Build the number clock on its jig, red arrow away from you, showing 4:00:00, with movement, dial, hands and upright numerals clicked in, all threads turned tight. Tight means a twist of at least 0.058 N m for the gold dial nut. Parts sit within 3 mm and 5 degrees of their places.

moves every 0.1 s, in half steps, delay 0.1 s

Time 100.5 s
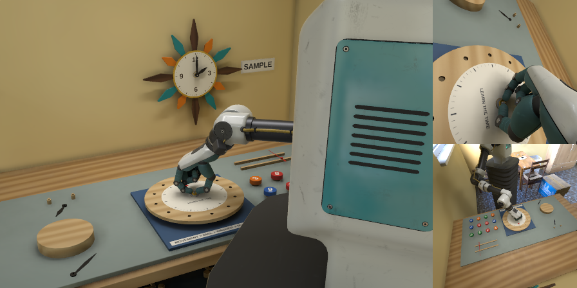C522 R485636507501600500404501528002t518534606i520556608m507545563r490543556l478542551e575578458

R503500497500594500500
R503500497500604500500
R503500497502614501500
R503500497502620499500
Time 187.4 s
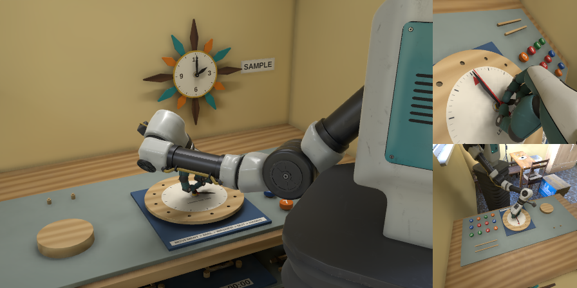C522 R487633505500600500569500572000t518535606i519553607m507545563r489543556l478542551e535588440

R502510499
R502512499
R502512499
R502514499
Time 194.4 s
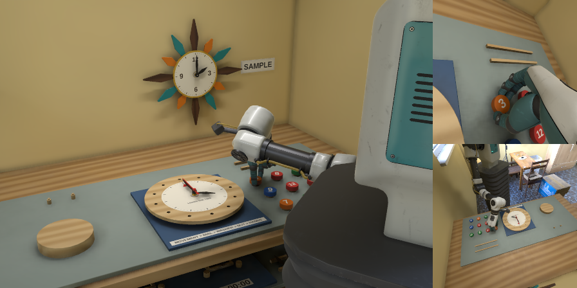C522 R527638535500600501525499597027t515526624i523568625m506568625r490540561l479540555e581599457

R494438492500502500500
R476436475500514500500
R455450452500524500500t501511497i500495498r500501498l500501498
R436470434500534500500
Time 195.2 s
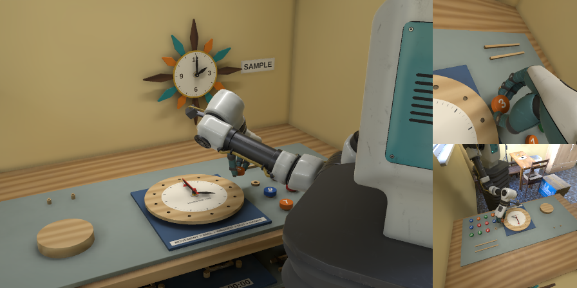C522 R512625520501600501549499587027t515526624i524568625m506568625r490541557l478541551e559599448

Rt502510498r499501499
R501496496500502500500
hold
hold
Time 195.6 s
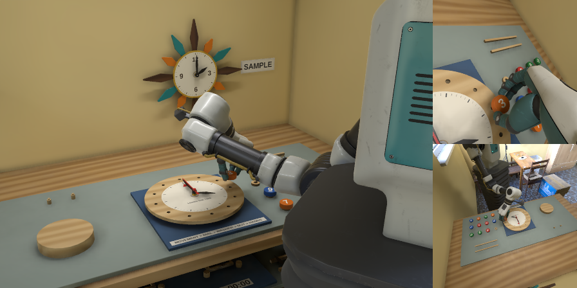C522 R508626516501600501556499583027t515526624i524568625m506568625r490543556l478541551e554597445

R501508498499502502500
R501520498499504502500
R503524497
R503518497
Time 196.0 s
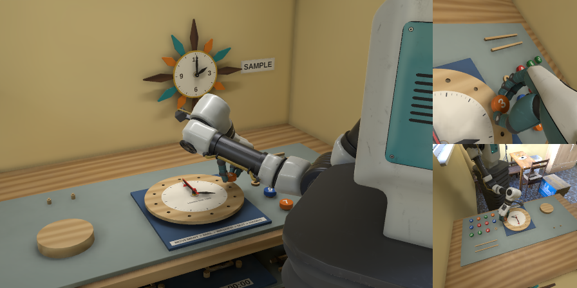C522 R508628516500600500557500582027t516526624i524568625m506568625r489543556l478542551e554598445

R501512498
R501506498
R499504498
R501504498
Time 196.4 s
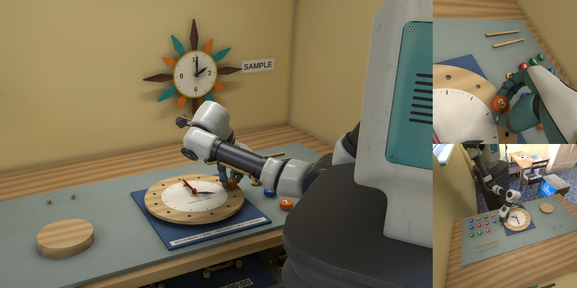C522 R509631516500600500558500582027t516526624i524568625m506568625r489543556l478542551e555598445

R501504498
Rt500510498
hold
hold
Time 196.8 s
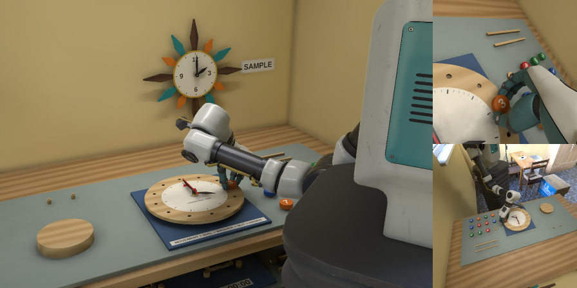C522 R509632516500600500558500582027t516526624i524568625m506568625r489543556l478542551e555598445

Rt500505499i500497499m500498499
Rt501500500i500501500m500499500
Rt500498500i500502500m500502500
Rt500496500i500504500m500504500
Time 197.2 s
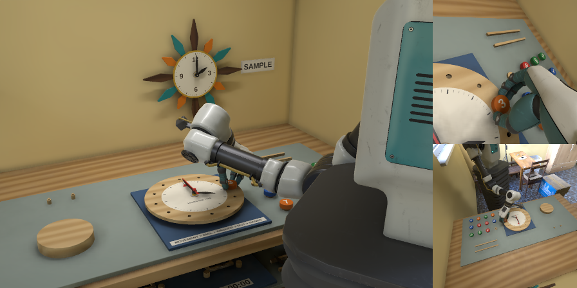C522 R509632516500600500558500582028t515525624i524569625m506568625r489543556l478542551e555598445

Rt500497500
Ri500502500r500500501
Rt500498500i500501500m500502500r501497503l500499501
Rr500498506l501498505
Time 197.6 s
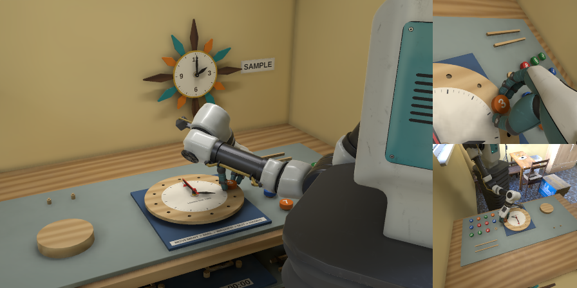C522 R509633516500600500558500582035t515522624i524572625m506572625r489543556l478542551e555598445

R501492496r500498505l501499504
R501488496l501499503
R501482498r500500502l500499505
R501476498i500501500r500500502
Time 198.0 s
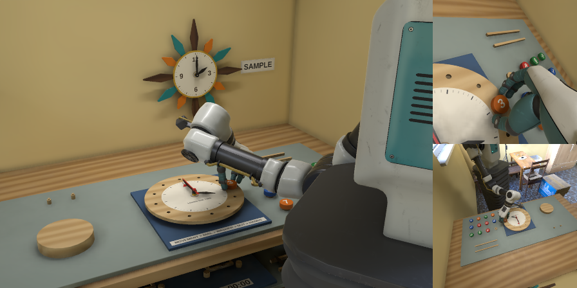C522 R509632516500600500558500582037t515521624i524573625m506573625r490540562l479540555e555598445

R501476498r500500502
Rr500500502
Rr500500502
Rr500500502
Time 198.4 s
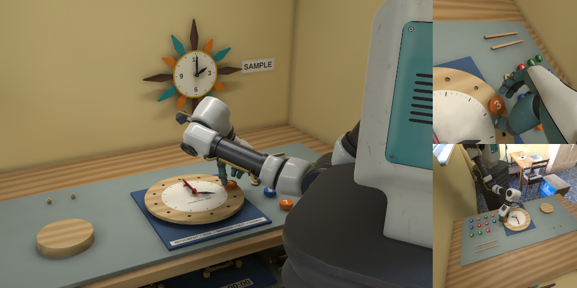C522 R509629516500600500558500582038t515520624i524573625m506573625r490540564l478539559e555598445

hold
R497496495
R488496482
R479498471
R480498469
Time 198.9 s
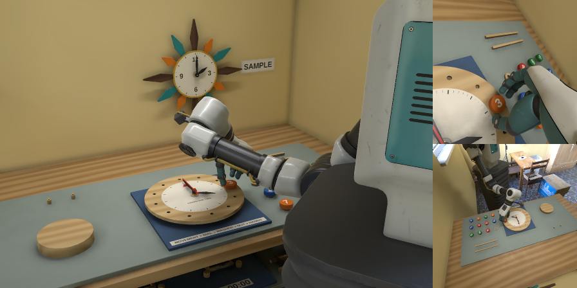C522 R507629515500600500558500582038t515520624i524574625m506573625r490540566l478539559e554598444

R486498477
R493502488
R500508494
R501514498
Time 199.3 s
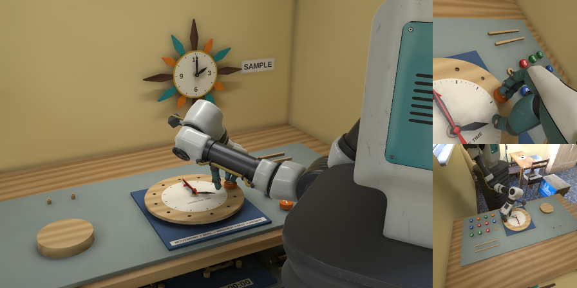C522 R504629511500600500558500582038t515520624i524574625m506573625r490540566l478539559e551598441

R501516498
R501522496m500501501
R501526496i500501501
hold
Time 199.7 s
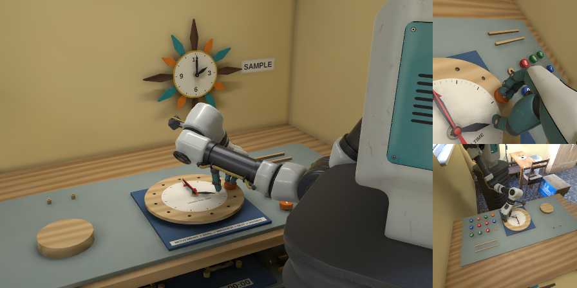C522 R505630512500600502558499581036t515520624i524572624m506572624r490540566l478539559e552598441

R499520496i500502502m500503502
R500500494i500503502
R500482494i500504502m501505503
R501480496
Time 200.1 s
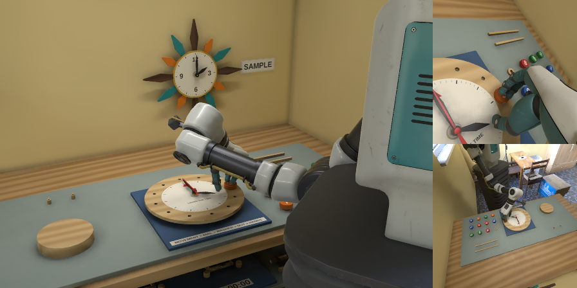C522 R505630511500600501558499582038t515520624i524573626m506573625r490540566l478539559e552598441

R499482498m501500500
Ri500499499m500498499
hold
hold
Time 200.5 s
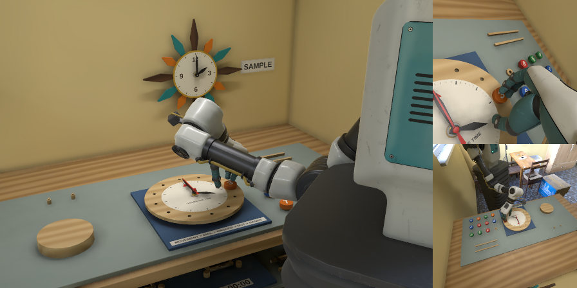C522 R504628511500600500558500582039t515520624i523574626m507574626r490540566l478539559e551597441

R527492508500494500500t500496500i500503500m500503499
R555490518500488500500
R582492525500482500500t500497500
R594494527500478500500
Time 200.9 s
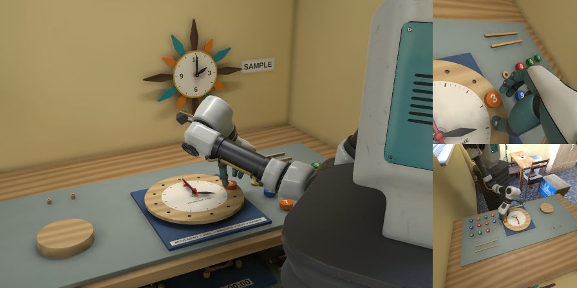C522 R511627513500600500554500584044t515517624i523576626m507576625r490540566l478539559e556599442

R600496528500478500500
R600496528500478500500
R598496528502478501500
R596496529502476501500
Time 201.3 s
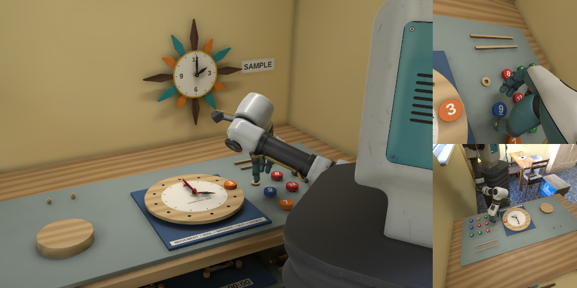C522 R531627519500600500540500592045t515517624i523576626m507577625r490540566l478539559e579602449

R594502529500478500500
R584510526500480500500
R558528514500486500500
R529540506
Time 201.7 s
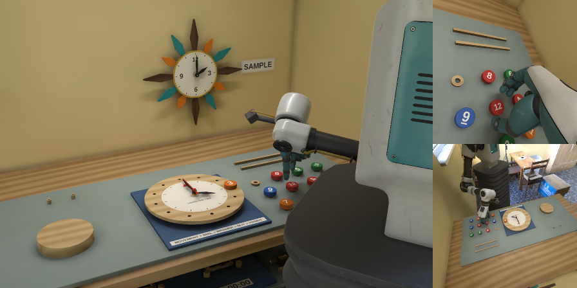C522 R549629525499600500526500597045t515517624i523576626m507577625r490540566l478539559e609594460

R506532500
R498512499501500498500
R496500499
hold
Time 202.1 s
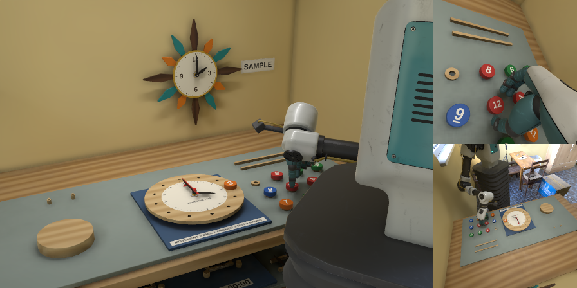C522 R551634525500600500524500597045t515517624i523576626m507577625r490540566l478539559e615592460

hold
hold
hold
R496498499
R494498500
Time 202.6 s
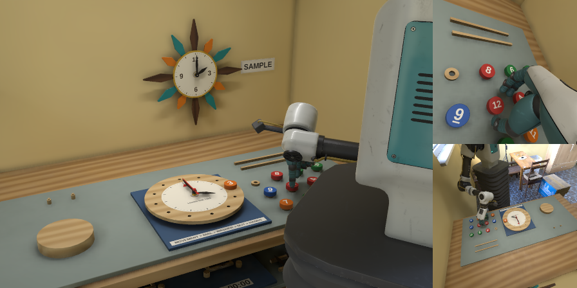C522 R551634526500600500524500597045t515517624i523576626m507577625r490540566l478539559e615592460

hold
hold
hold
R501514498t500507500i500493500m500495500
